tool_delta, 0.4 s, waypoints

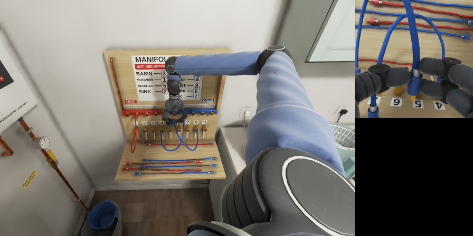R -19 635 795, -1 100 -1, -100 -1 -7, 10, tips 0 -16 157, 15 15 160, -15 18 159. Base. Head -48 37. Camera 969, 0 60 80, 100 0 0

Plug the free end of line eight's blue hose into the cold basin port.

R440497524501499501490t500512493i500489495m500491495 B500500500
